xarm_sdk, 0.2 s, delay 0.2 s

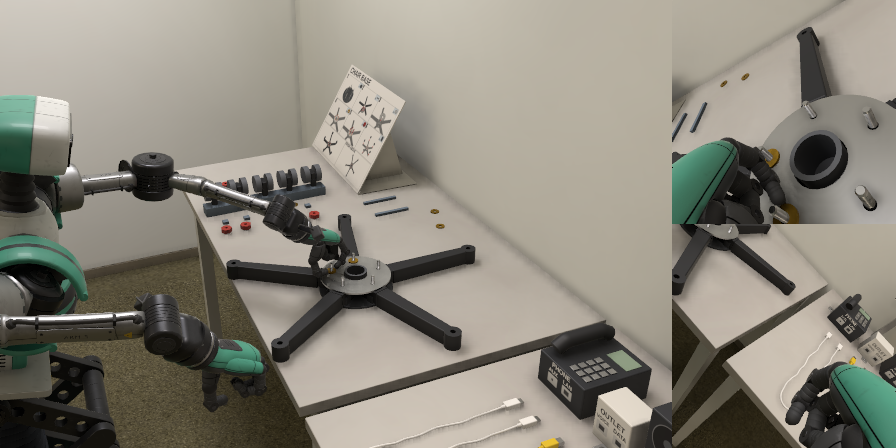R 354 -456 183, 0 0 -100, 96 27 0, 17, tips 16 24 106, 17 69 108, 6 44 75, -10 40 67, -19 34 62. L 704 64 37, 8 -4 -100, -94 -34 -7, 11, tips 18 -28 107, 19 -64 108, 6 -44 64, -10 -42 58, -21 -41 52. Base. Camera 182 -1361 954, 31 83 -46, 93 -37 -3
right.set_servo_cartesian([353.7, -456.1, 183.2, -180.0, 0.3, 105.6])
right.set_gripper_position(153)
right.move_thumb(16.3, 23.7, 106.1)
right.move_index(17.3, 68.5, 107.6)
right.move_middle(6.0, 43.5, 74.8)
right.move_ring(-9.8, 40.3, 66.6)
right.move_little(-19.4, 33.8, 62.2)
left.set_servo_cartesian([704.1, 64.1, 37.3, -176.2, -3.7, -70.1])
left.set_gripper_position(96)
left.move_thumb(17.8, -28.4, 106.8)
left.move_index(18.6, -63.9, 107.9)
left.move_middle(6.3, -44.5, 64.0)
left.move_ring(-10.1, -42.3, 57.6)
left.move_little(-21.3, -41.1, 52.3)
base.move(0.0, 0.0, 0.0)

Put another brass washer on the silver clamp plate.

right.set_gripper_position(152)
right.move_thumb(16.9, 24.3, 106.5)
right.move_index(17.3, 68.7, 107.7)
right.move_middle(6.0, 44.3, 74.5)
right.move_ring(-9.9, 40.3, 66.7)
right.move_little(-18.9, 33.8, 62.2)
left.set_servo_cartesian([704.1, 64.2, 37.2, -176.2, -3.7, -70.1])
left.set_gripper_position(208)
left.move_thumb(16.3, -18.5, 106.7)
left.move_index(17.6, -70.9, 107.9)
left.move_middle(6.3, -43.2, 72.5)
left.move_ring(-10.1, -42.3, 61.6)
left.move_little(-21.4, -39.8, 55.8)
base.move(-0.1, -0.2, 0.0)
